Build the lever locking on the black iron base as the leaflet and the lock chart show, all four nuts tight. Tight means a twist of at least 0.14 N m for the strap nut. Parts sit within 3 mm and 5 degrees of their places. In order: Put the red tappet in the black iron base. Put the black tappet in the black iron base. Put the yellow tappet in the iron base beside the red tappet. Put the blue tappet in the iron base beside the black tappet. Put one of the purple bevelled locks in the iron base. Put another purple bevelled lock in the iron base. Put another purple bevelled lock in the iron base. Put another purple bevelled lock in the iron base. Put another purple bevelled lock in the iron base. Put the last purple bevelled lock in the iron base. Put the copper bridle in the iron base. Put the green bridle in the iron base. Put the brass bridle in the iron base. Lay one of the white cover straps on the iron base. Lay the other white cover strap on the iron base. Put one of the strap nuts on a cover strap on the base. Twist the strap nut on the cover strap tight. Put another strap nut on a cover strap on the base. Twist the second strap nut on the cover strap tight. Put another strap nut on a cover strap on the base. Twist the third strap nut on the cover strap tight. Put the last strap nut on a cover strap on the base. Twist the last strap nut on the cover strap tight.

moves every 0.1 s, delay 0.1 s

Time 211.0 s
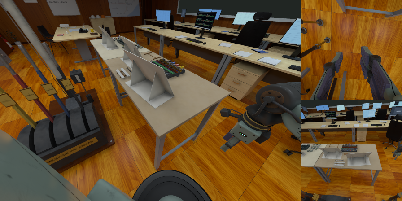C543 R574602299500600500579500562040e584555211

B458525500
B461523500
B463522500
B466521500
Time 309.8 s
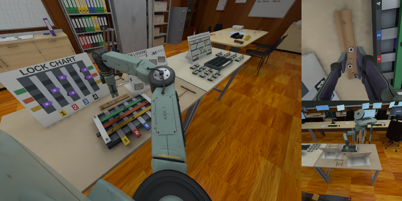C543 R434612388501600500552499414021e507555336

hold
hold
hold
R500500500
hold
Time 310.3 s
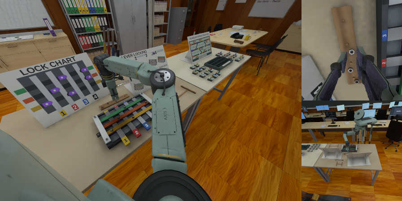C543 R434616388500600500552500414021e508557337

R500504500
R500511500
R500516500
R500516500
R500511500
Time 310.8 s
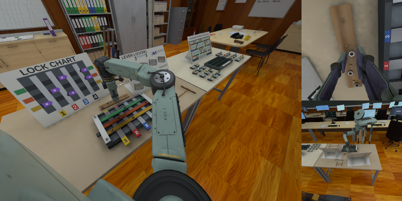C543 R434620388500600500552500414021e509559337

hold
R500501500
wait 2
R500500500500500500479
hold
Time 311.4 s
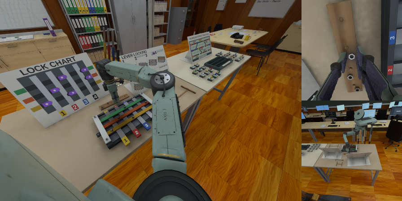C543 R434623388500600500552500414021e509560338

hold
hold
hold
hold
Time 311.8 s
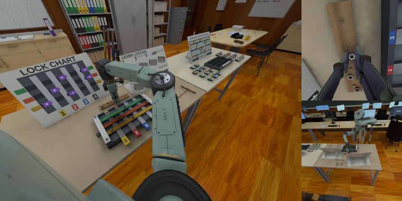C543 R434623388500600500552500414012e509560338

hold
hold
hold
hold
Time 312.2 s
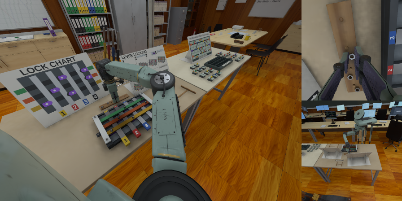C543 R434623388500600500552500414011e509560338

R500490500
R500479500500497500500
R500466500500483500500
R502460499499466500500
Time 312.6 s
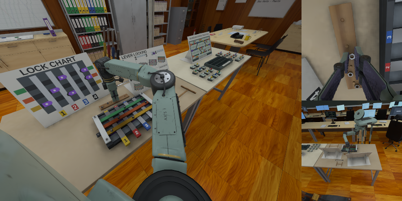C543 R434619388500600500553500415011e509558337

R509462497499454499500
R517469495500449500500
R525480492500447500500
R530490491500446500500
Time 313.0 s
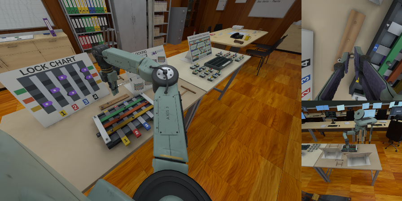C543 R437604387500600500592500460011e511553336

R530497491499447500500
R530500490499446500500e531510497
R530501490499446499500
R529500491499446499500
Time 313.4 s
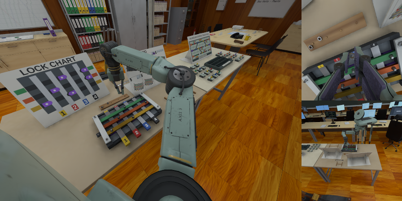C543 R450601382500600500593500537011e525554334

R528500491499445500500
R527500491499445500500
R527500492500447500500
R527500492500447500500e525497488
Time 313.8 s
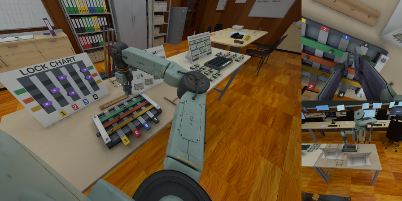C543 R462601379500600500539500592011e536558331

R528500491499447500500e525496487
R528499490499445499500e524499487
R528500491500446500500e523496486
R529500491500446500500e524499485
